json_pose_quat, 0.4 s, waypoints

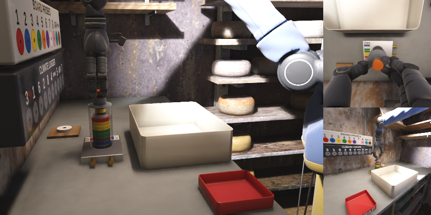R 525 -731 1062, -1 0 -100, 77 64 -1, 19, tips 0 -22 177, 15 19 178, -15 21 178. Base. Camera 1162 -108 1222, -82 -52 -24, -53 85 -1
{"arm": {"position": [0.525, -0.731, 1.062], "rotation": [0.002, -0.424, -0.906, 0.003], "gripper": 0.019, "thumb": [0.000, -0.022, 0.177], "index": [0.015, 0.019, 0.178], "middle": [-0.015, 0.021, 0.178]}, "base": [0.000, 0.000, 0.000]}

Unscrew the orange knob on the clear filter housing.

{"arm": {"position": [0.528, -0.731, 1.062], "rotation": [0.001, -0.007, -1.000, 0.001], "gripper": 0.005, "thumb": [0.000, 0.000, 0.167], "index": [0.015, 0.006, 0.173], "middle": [-0.015, 0.006, 0.173]}}
